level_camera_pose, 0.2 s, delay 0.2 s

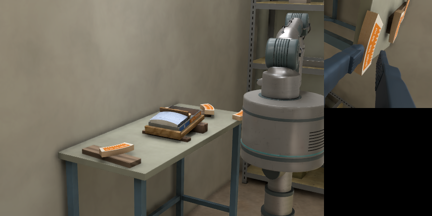R 474 646 2516, -79 37 49, -32 -93 19, 28. Camera 704, 0 25 97, 100 -1 0
R618661879421537549468407519028

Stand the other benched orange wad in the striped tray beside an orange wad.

R615663881422537550468407519059
